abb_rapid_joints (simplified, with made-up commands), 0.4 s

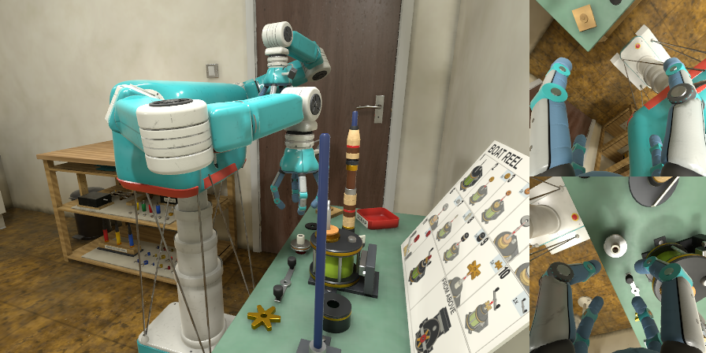R joints 73 58 -59 117 -91 96 -41, 411 -211 129, -1 -1 -100, 40 -92 0, 57, tips 0 -35 123, 35 0 123, 0 35 123, -35 0 123. L joints 107 44 -54 122 -59 100 17, 275 84 307, 0 0 -100, 0 -100 0, 126, tips 0 73 123, 73 0 123, 0 -73 123, -73 0 123. Torso joints 351. Base. Camera 560 -841 372, -33 91 -27, 94 33 -2
T_ROB_R: MoveAbsJ [73.1,58.3,-58.6,116.8,-90.8,96.5,-40.8], v10, fine, tool0;
T_ROB_R: g_MoveTo 56.7;
T_ROB_R: Set_thumb [0.0,-35.0,122.8];
T_ROB_R: Set_index [34.9,0.0,123.3];
T_ROB_R: Set_middle [0.0,35.0,123.3];
T_ROB_R: Set_ring [-35.3,0.0,123.2];
T_ROB_L: MoveAbsJ [107.3,44.2,-54.1,122.1,-59.5,100.0,17.2], v10, fine, tool0;
T_ROB_L: g_MoveTo 126.1;
T_ROB_L: Set_thumb [0.0,72.7,123.1];
T_ROB_L: Set_index [72.8,0.0,123.1];
T_ROB_L: Set_middle [0.0,-72.8,123.1];
T_ROB_L: Set_ring [-72.8,0.0,123.1];
Set_torso [350.6];
Set_base [0.0,0.0,0.0];

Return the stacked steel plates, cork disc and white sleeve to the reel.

T_ROB_R: MoveAbsJ [68.5,53.1,-63.4,114.6,-99.3,91.8,-41.7], v200, fine, tool0;
T_ROB_R: g_MoveTo 57.3;
T_ROB_R: Set_thumb [0.0,-35.1,122.8];
T_ROB_R: Set_index [34.8,0.0,123.2];
T_ROB_R: Set_middle [0.0,35.7,123.3];
T_ROB_R: Set_ring [-35.4,0.0,123.1];
Set_base [-0.1,0.0,0.0];
